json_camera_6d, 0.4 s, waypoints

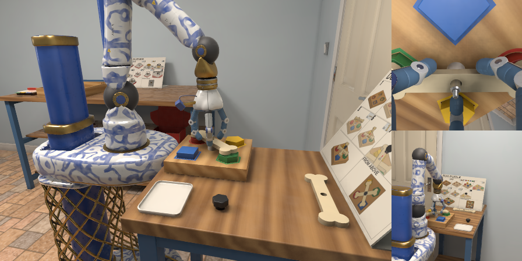R 42 21 765, 6 95 32, 3 -32 95, 54, tips 0 -35 147, 30 17 146, -31 18 147. Base. Camera 336, -2 -95 -31
{"arm": {"position": [0.042, 0.021, 0.765], "rotation": [-0.998, 0.045, 0.052, 0.034, -0.323, 0.946], "gripper": 0.054, "thumb": [0.000, -0.035, 0.147], "index": [0.030, 0.017, 0.146], "middle": [-0.031, 0.018, 0.147]}, "base": [0.000, 0.000, 0.000]}

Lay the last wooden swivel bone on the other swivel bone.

{"arm": {"position": [0.074, -0.016, 0.722], "rotation": [-0.998, 0.044, 0.051, 0.034, -0.324, 0.946], "gripper": 0.054, "thumb": [0.000, -0.035, 0.147], "index": [0.030, 0.017, 0.146], "middle": [-0.032, 0.018, 0.147]}, "base": [0.000, 0.000, 0.000]}
